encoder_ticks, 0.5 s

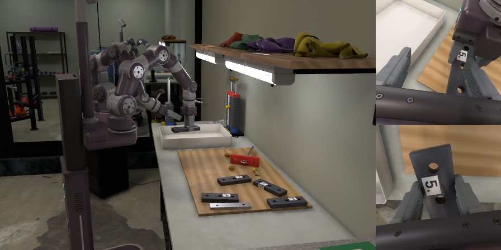R joints -20 23 31 82 0 44 -157, 458 -47 180, -1 0 -100, -6 -100 0, 50. L joints -54 -16 69 103 75 -51 153, 399 13 237, 86 9 -50, 10 -100 -1, 84. Torso joints 790. Base. Camera -273 -1617 662, 40 88 -26, 91 -42 0
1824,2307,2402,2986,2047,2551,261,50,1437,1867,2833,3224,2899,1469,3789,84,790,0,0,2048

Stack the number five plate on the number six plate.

1814,2313,2392,2973,2050,2568,240,40,1427,1991,2888,3076,2811,1490,3843,84,790,0,0,2048
